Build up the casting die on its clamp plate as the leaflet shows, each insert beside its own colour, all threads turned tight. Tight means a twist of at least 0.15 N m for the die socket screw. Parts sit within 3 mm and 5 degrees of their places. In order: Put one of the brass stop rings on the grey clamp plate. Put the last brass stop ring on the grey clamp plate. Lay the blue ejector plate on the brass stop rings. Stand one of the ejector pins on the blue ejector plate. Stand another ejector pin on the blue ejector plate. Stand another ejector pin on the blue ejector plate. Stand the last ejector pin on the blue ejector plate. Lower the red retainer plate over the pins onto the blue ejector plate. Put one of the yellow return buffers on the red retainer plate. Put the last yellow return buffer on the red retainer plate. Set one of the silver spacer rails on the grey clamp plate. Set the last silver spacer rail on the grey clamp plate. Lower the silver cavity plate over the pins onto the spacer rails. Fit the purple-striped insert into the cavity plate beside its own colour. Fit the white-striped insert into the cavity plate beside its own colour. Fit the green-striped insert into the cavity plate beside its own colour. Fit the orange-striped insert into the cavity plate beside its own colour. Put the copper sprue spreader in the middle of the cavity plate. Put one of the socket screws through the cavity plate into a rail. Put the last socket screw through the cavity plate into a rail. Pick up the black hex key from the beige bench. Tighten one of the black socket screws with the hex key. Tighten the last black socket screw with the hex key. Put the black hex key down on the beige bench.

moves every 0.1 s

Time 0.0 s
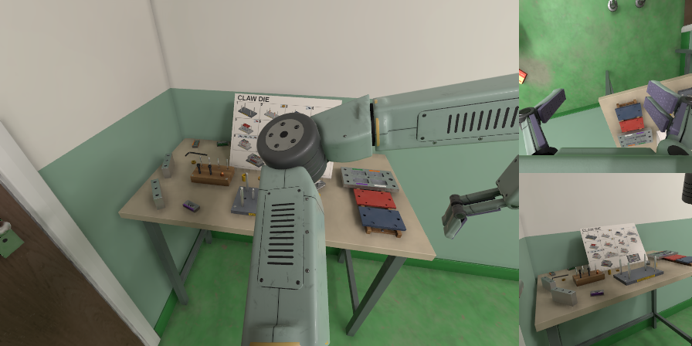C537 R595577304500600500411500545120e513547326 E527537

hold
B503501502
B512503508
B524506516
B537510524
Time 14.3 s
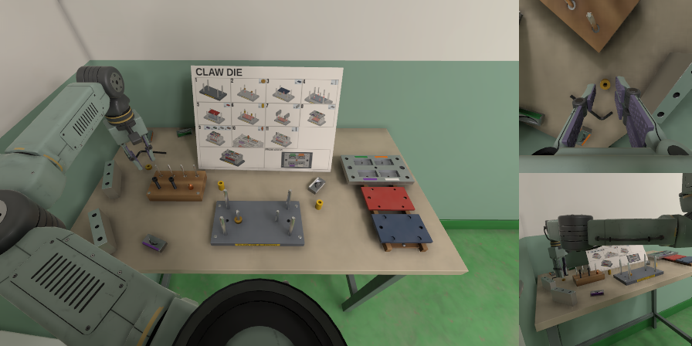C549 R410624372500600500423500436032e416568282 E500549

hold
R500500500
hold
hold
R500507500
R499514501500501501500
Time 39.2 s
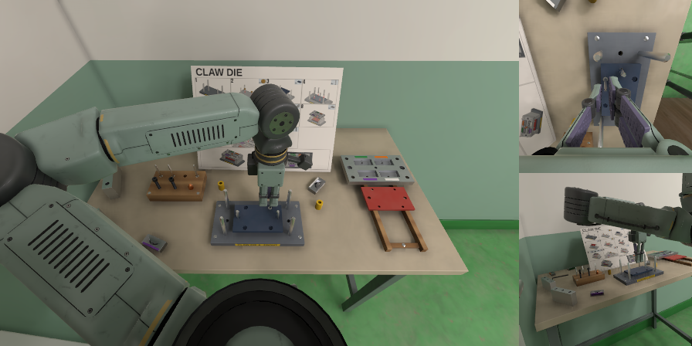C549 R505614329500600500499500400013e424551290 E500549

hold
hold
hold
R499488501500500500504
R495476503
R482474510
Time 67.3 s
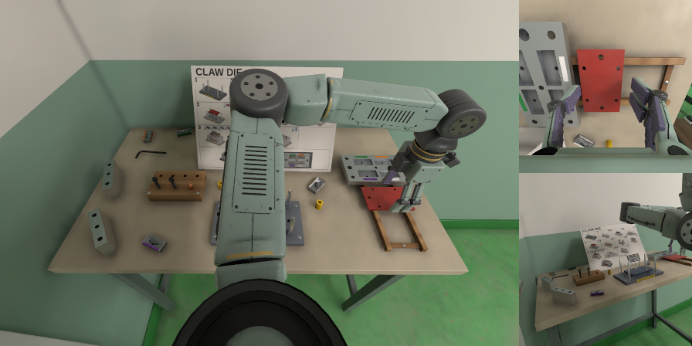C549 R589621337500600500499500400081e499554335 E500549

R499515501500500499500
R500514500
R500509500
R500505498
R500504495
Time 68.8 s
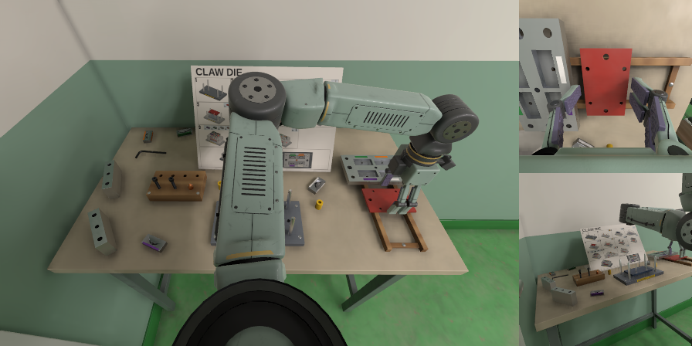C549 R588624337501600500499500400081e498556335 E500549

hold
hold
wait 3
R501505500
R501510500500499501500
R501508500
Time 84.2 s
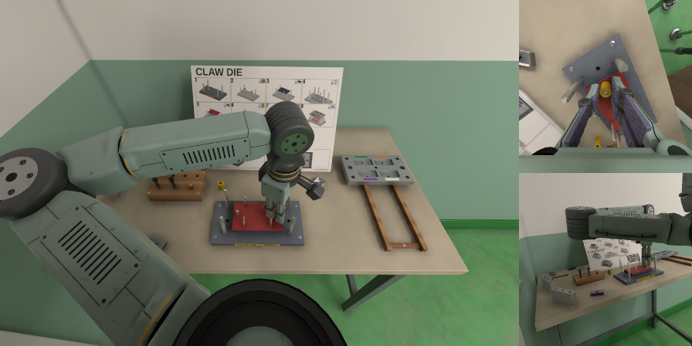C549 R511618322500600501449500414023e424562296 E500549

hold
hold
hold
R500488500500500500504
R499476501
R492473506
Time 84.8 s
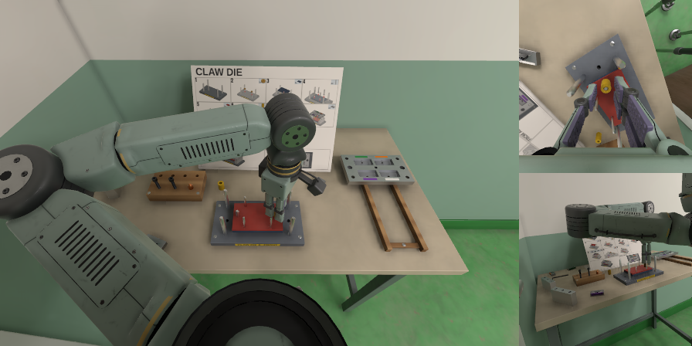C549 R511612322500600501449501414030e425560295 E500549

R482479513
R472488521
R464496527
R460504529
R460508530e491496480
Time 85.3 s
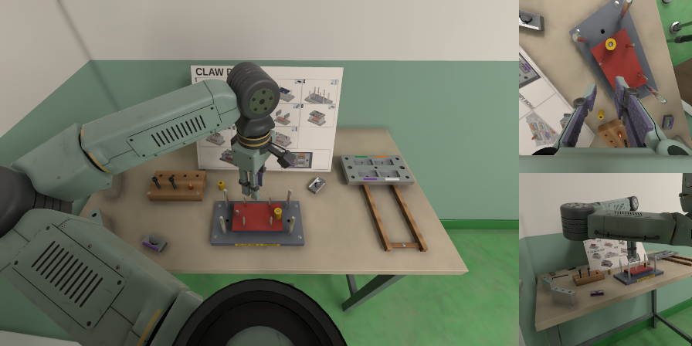C549 R495607334500600500449500414030e419562287 E500549

R461510529e493492482
R460511529e494501487
R462515528500500500500
R468518524
R479520516
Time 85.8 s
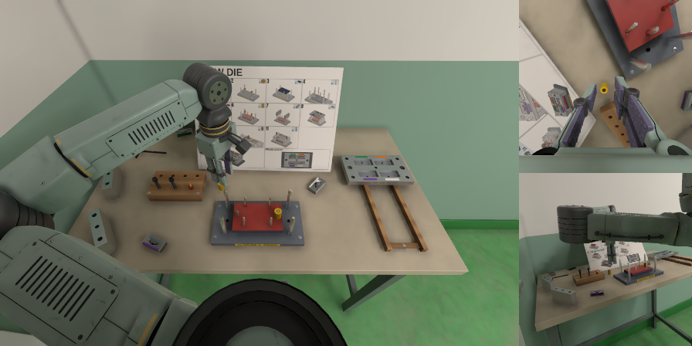C549 R474614349501600499449500414030e416564281 E500549

R489519508
R496511503
R499504501
hold
hold
hold
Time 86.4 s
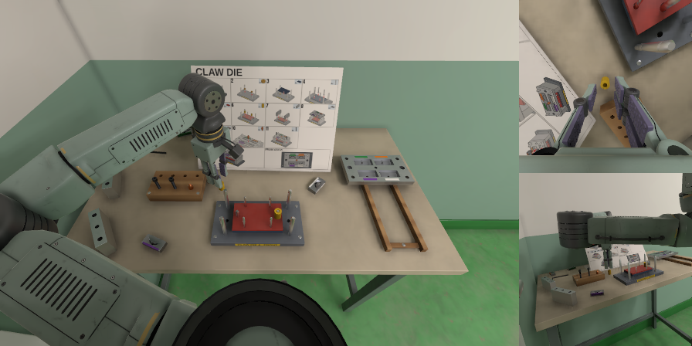C549 R471620351500600500449500414030e416566280 E500549

hold
hold
R500509501
R501517501
R501518500
R500514500500500501500
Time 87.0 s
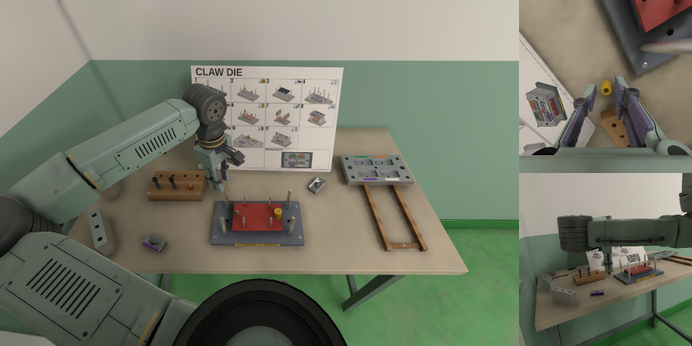C549 R472626352500600500449500414030e416569281 E500549

R500509500
R500503500
hold
hold
R500500500500500500482
hold
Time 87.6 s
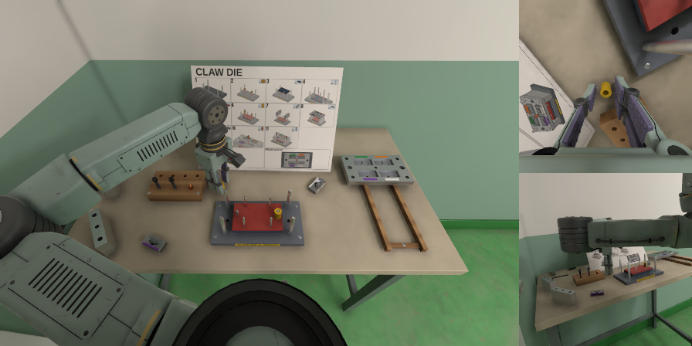C549 R472627352500600500449500414029e416570281 E500549

hold
hold
hold
hold
R500500500500500500495
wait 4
R500488500
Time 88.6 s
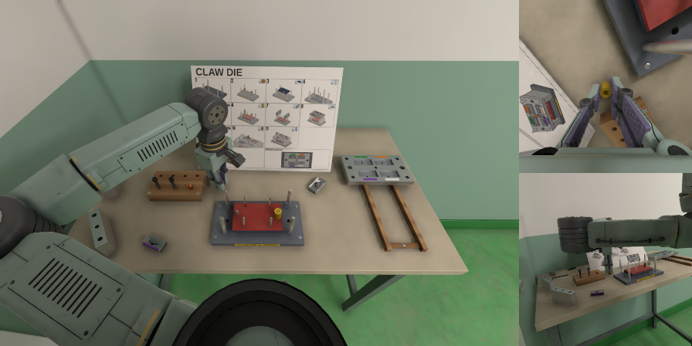C549 R472627352500600500449500414016e416570281 E500549

R500474500
R500461500
R500454499
R502456495
R506466488
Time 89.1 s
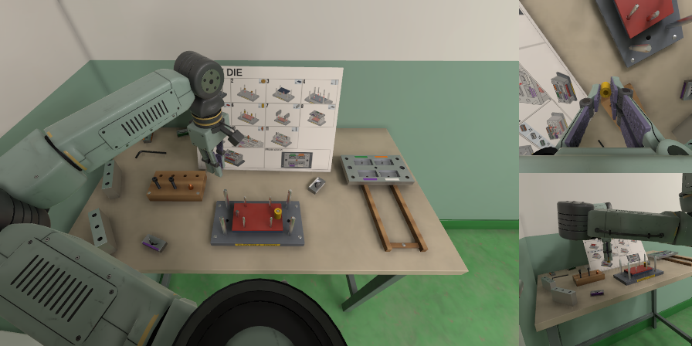C549 R472607351500600500449500414016e417560280 E500549

R513478473
R520488460
R524496453
R524502452
R520509460
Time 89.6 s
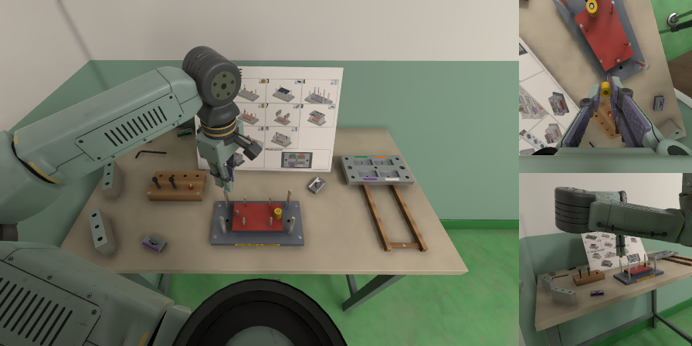C549 R482601330499600501449500414016e415555272 E500549

R515516471
R508520485
R503521495
R500513499
R500504500
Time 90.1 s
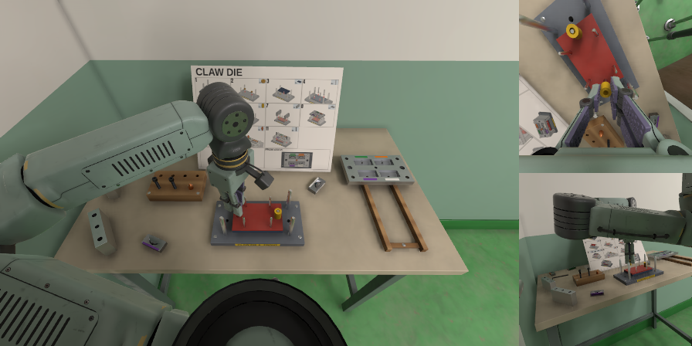C549 R486610322500600500449500414016e413559270 E500549

hold
hold
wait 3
R499503500
R499506500
R499507500
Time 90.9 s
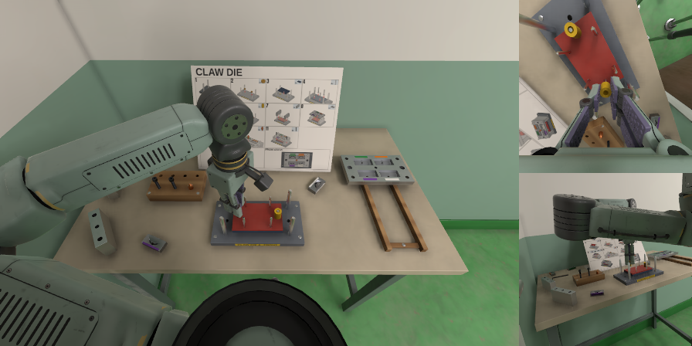C549 R486611322500600500449500414016e413559270 E500549

R500508500
R500510500
R500512500
R500510500
R500508500
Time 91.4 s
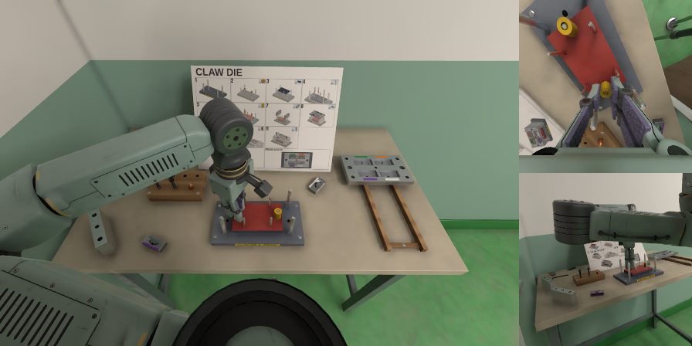C549 R486617322500600500449500414016e413562270 E500549

R500504500500500500504
hold
hold
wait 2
R500500500500500500510
hold
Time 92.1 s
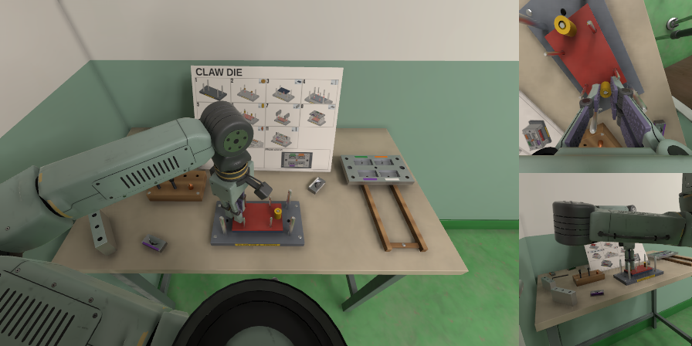C549 R486618322500600500449500414017e413562270 E500549

hold
hold
hold
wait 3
R500486500
R500473500
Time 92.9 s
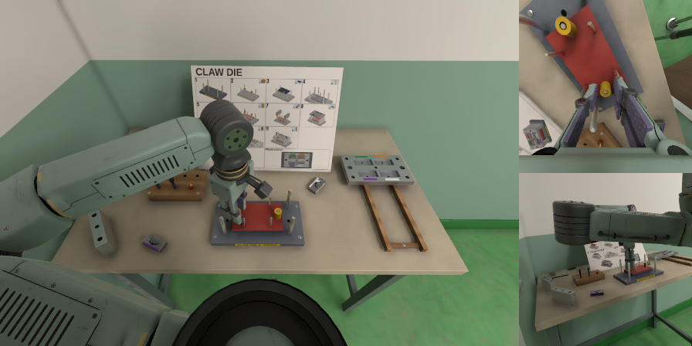C549 R486615322500600500449500414026e413561270 E500549

R500470500
R500475500
R500485500
hold
hold
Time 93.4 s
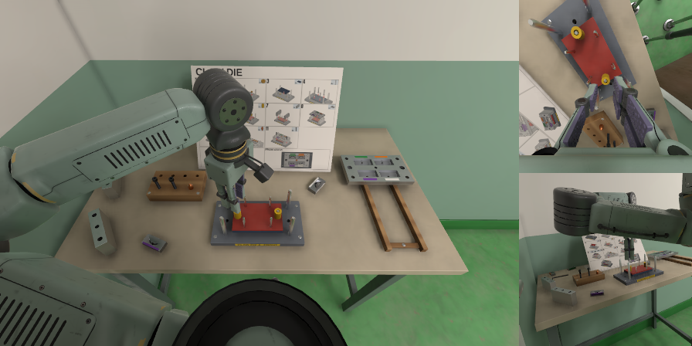C549 R486605322499600500449500414026e414556270 E500549

hold
hold
R492491499500497500540
R482484498500493500540
R468487496500488500540e496489465
R455494495500483500540e496486450
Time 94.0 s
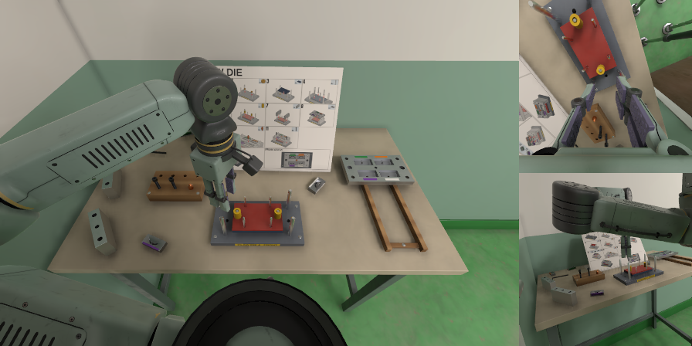C549 R478600321500600500458500409039e413554261 E500549

R449500495500480500540e497494450
R449504495500480500540
R448507495500480500540
R449508494500480501540
R449508494500480501540
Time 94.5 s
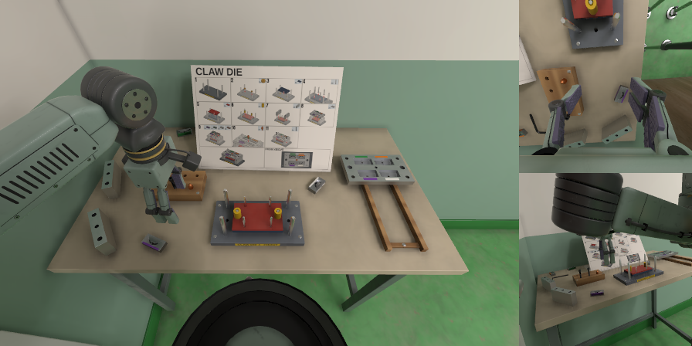C549 R453602319501600500492500400078e412555238 E500549

R449509495500480501537
R449509495500480501500
R448510495500480501500
R449511495500480500500
R449512495500480500500
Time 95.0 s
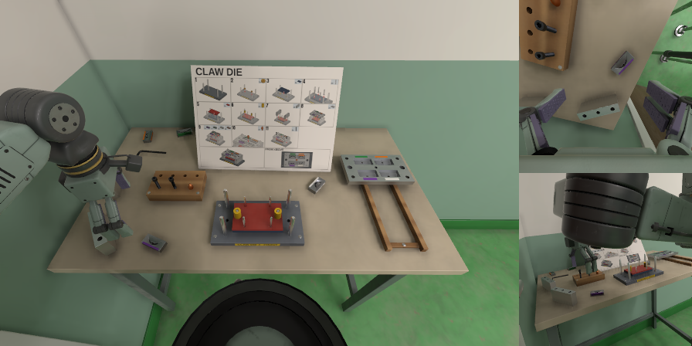C549 R422607316501600500533500406120e413559227 E500549

R452515495500482501500
R456518495500483501500
R470519497500488501500
R485517500500494501500
R494511501
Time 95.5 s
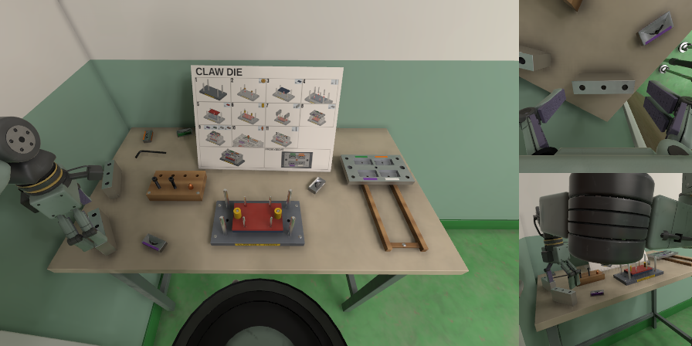C549 R402617313501600500556499417120e412564224 E500549

hold
R500500500500500501500
hold
hold
hold
hold
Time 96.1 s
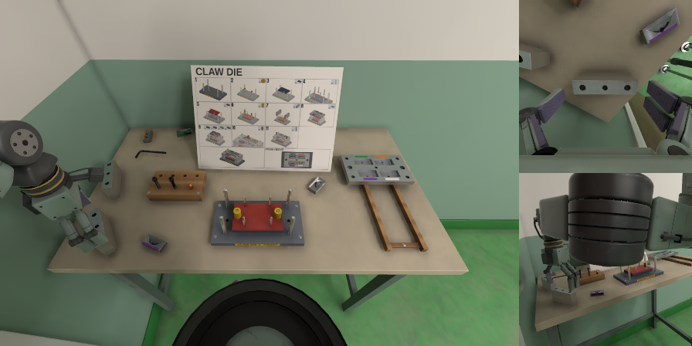C549 R402617313500600500556500417120e412564224 E500549

R501510501501500500500
R501520502
R501522501
R500518501
R500511500
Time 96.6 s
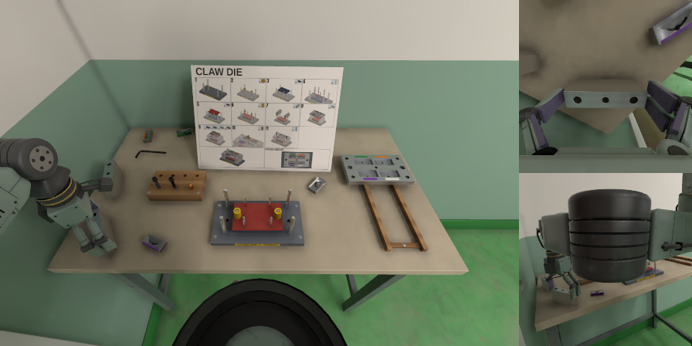C549 R402627314500600500556500417120e412568224 E500549

hold
hold
hold
R500500500500500500478
hold
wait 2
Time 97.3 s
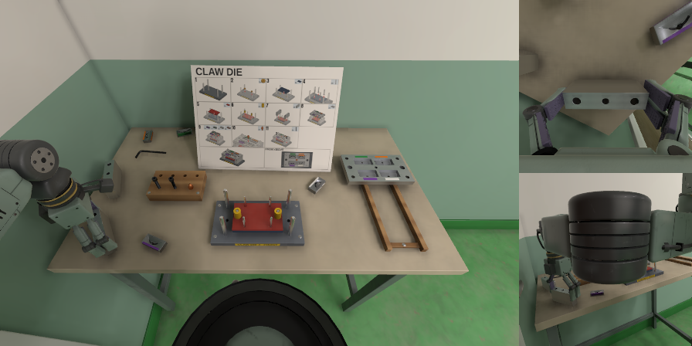C549 R402627314500600500556500417110e412569224 E500549

hold
hold
hold
hold
R503490500500501500500
R509480501500502500500
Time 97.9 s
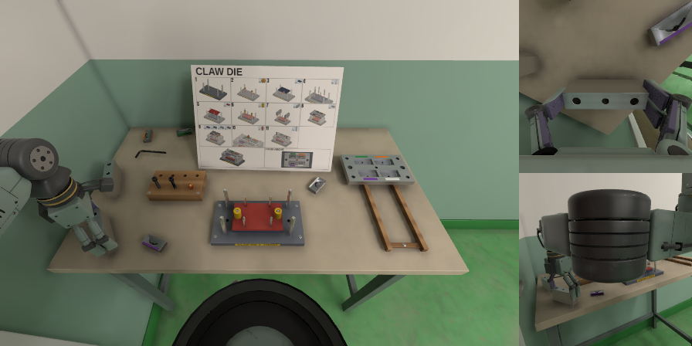C549 R404625314500600500556500417110e412568224 E500549

R521470503500505500500
R534465504500508500500
R542469505500509500500
R546475505500510500500
R548479505500511500500
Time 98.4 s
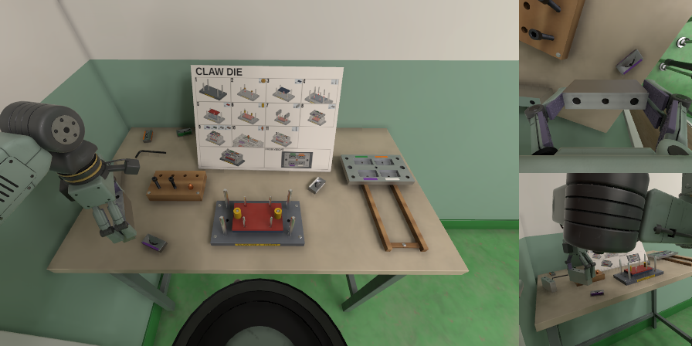C549 R424611316500600500542500409110e413560226 E500549

R549480505500512500500
R549482505500511499500
R549483506500511499500
R550483506501512500500
R551483506501512500500
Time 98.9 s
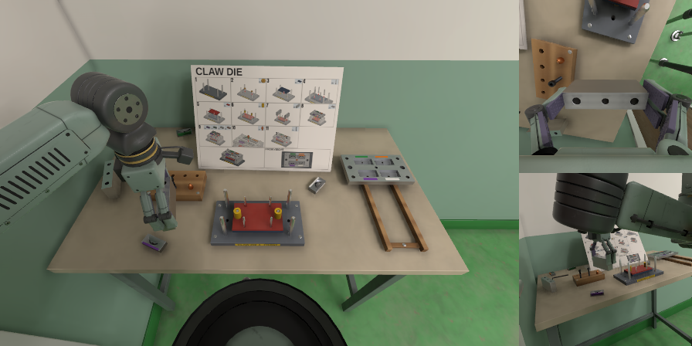C549 R451602319499600501521501402110e412554236 E500549

R550484506500511499500
R549486506500511499500
R548489505500511500500
R544493504500510500500
R531501504500507499500
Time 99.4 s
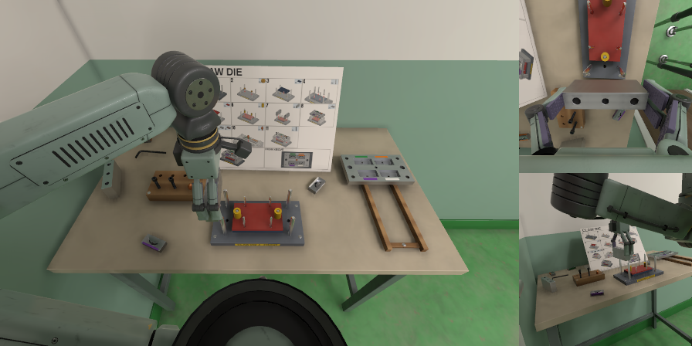C549 R476598322500600500501500400110e414547255 E500549

R516507503500504499500
R506505501
hold
hold
hold
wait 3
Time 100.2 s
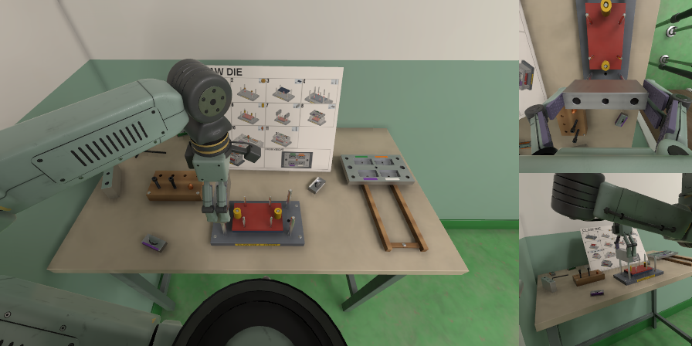C549 R479601322500600500499500400110e414548259 E500549

R500500500501500500500
R500503500
R499505500
R499507500
R500514500
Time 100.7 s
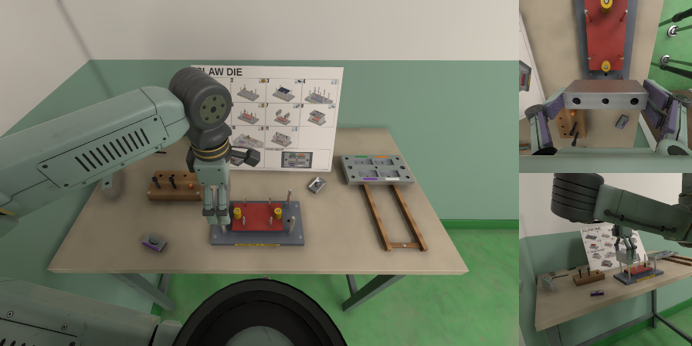C549 R479605322500600501499501400110e414549259 E500549

R500519500
R501521500
R500521500
R500520500
R500519500
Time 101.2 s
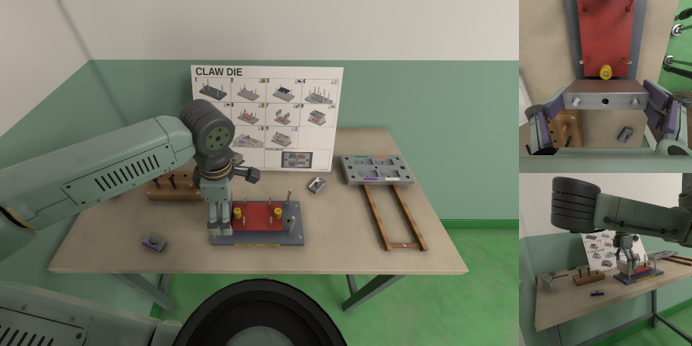C549 R479618322500600501499501400110e412555260 E500549

R501513500
R500507500
hold
hold
hold
hold
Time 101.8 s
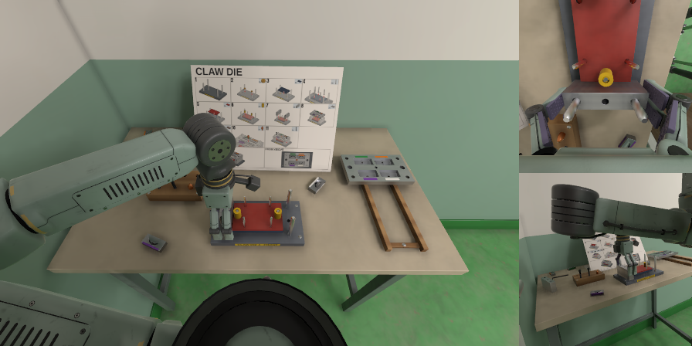C549 R479623322500600501499501400110e412557261 E500549

hold
hold
R500496500
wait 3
R500500500500500500510
hold
hold
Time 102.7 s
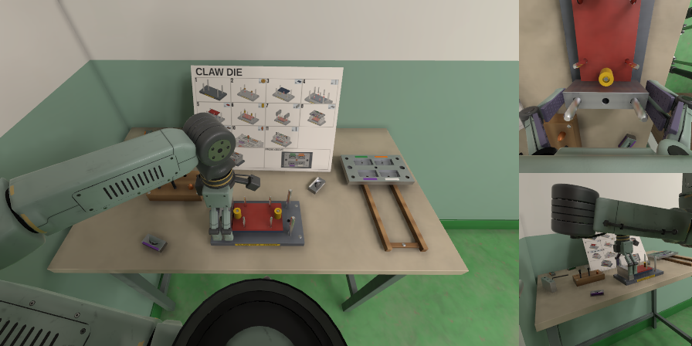C549 R479623323500600501499501400119e412557261 E500549

hold
hold
hold
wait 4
R500488500
R497476500
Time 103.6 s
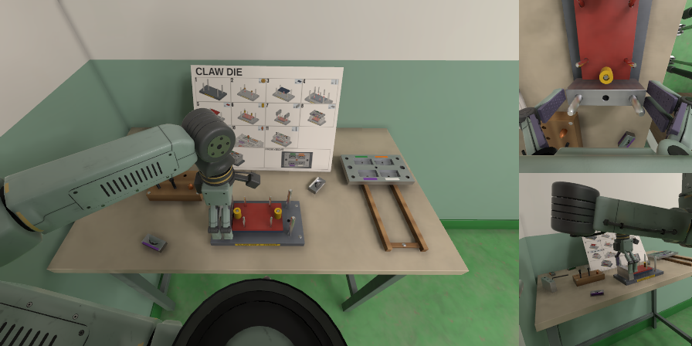C549 R479619322500600501499501400120e412556260 E500549

R486473504500498500500
R473476510500496500500
R461483515500496500500
R453490518500495500500
R450496518499494500500
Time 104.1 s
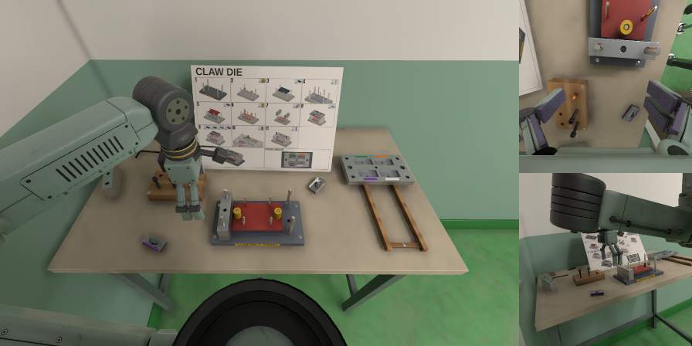C549 R460609329501600501507501400120e412554253 E500549

R448498519500494500500
R448500519500494501500
R449501519500494501500
R449501519500494501500
R449502519500494501500
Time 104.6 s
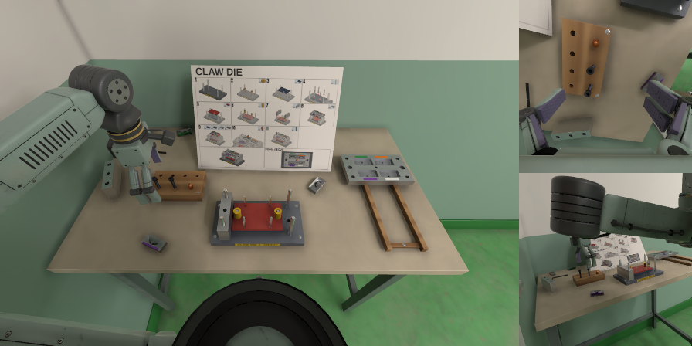C549 R431609340501600500518500402120e411557252 E500549

R449502520501494501500
R450502520501495501500
R448503519500494501500
R449505519500494501500
R450508519500494502500
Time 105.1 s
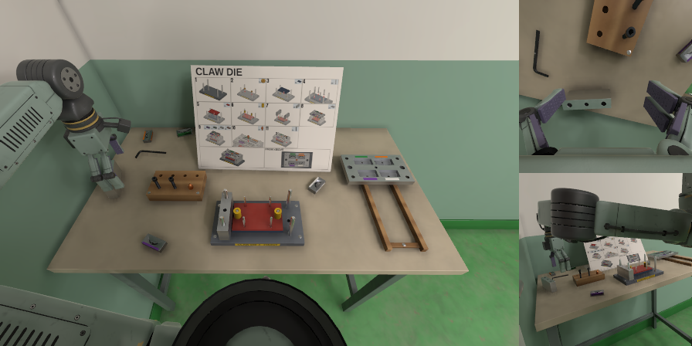C549 R403611350502600500529499404120e411559260 E500549

R455511518500495502500
R468515513501497501500
R482517508501498501500
R494511504
R499504502
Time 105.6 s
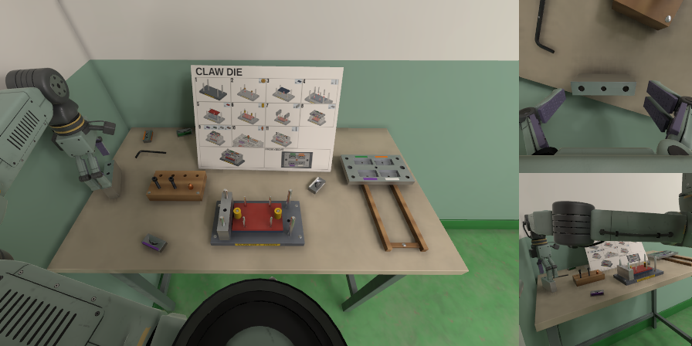C549 R391617355501600500533500406120e412563267 E500549

hold
hold
hold
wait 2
R499510501
R499520503499501501500
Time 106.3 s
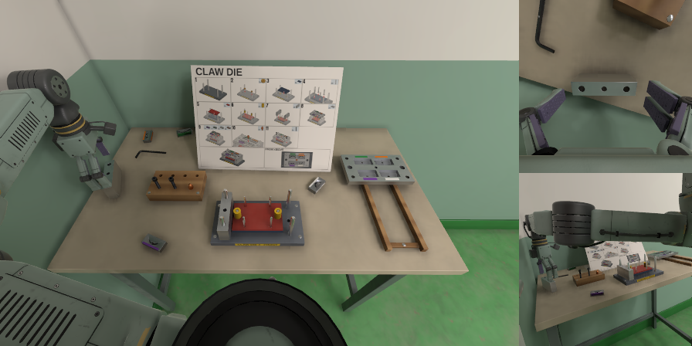C549 R391619355500600500533500406120e412564267 E500549

R499523502
R500518501500500500500
R500510500
hold
hold
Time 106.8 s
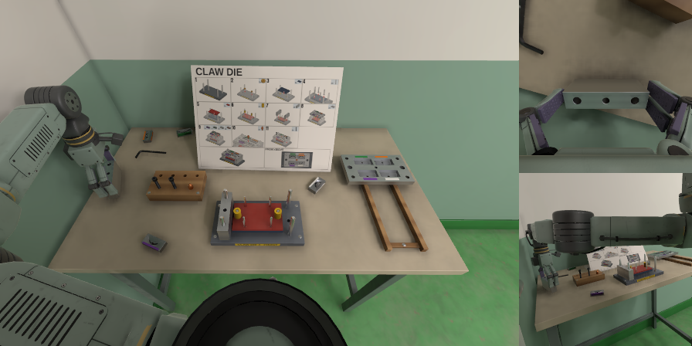C549 R391627356500600500532500405120e412567268 E500549

hold
R500500500500500500478
hold
hold
hold
hold
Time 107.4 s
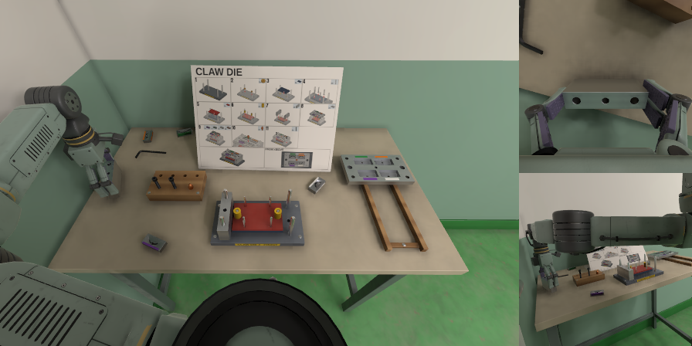C549 R391627356500600499532500405110e412567268 E500549

hold
hold
hold
R500489500
R501477500
R507466498
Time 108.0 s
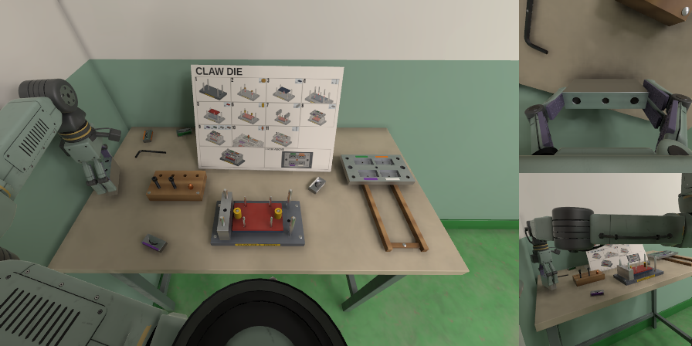C549 R391621355500600499532499405110e412566268 E500549

R515460496501501500500
R529467492500503500500
R542474489500503500500
R549481487500504500500
R549484487500504500500
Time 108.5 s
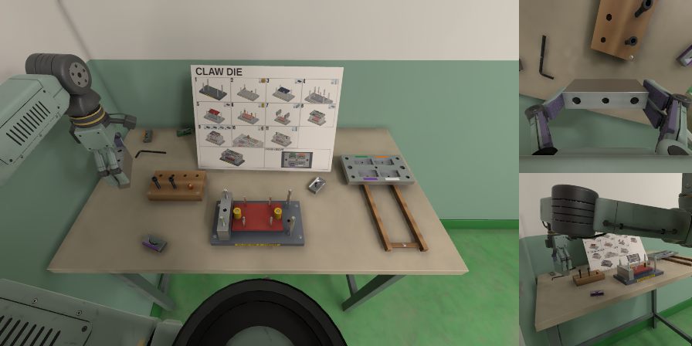C549 R411608350499600500527500404110e412557261 E500549

R551488487500504499500
R553489487500504499500
R552490486499504499500
R551490486499504499500
R551490487500504500500
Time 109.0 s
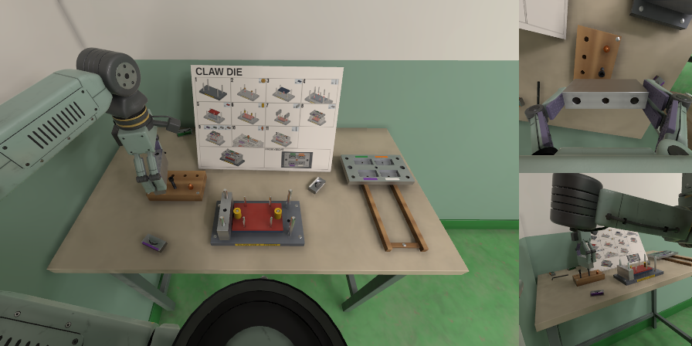C549 R439604343499600500520500402110e412553257 E500549

R552490487500504500500
R551490487500504499500
R552490487500504499500
R551491487500503499500
R551491487500504499500
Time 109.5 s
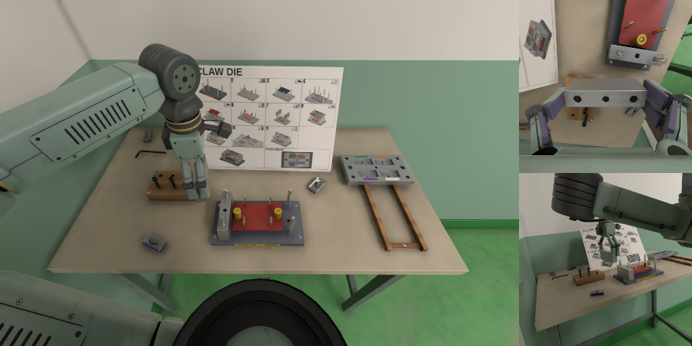C549 R467601335499600500513500401110e414548261 E500549

R551490487500504499500
R552490487500504500500
R552490488500504500500
R552491487500504499500e511501536
R551492487500504499500e513503539
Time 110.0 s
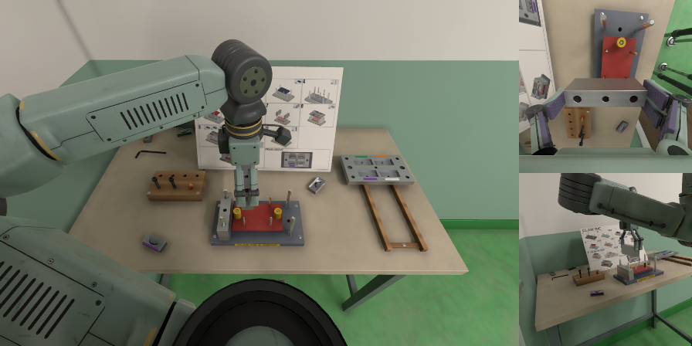C549 R495597328499600500505500400110e420543275 E500549

R551494487500504499500e519495538
R550497487500504499500e522502543
R546500488500503499500e523505542
R533506493500502499500e518501529
R518509496e511500515
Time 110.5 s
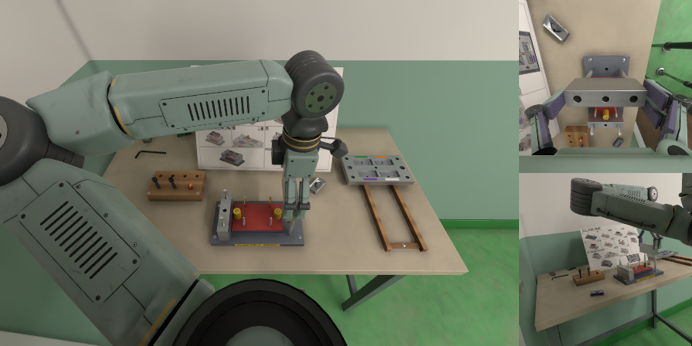C549 R517600322499600500500500400110e431543296 E500549

R507506498500501499500e504500505
hold
R500497500500500500500
R500496500
hold
hold
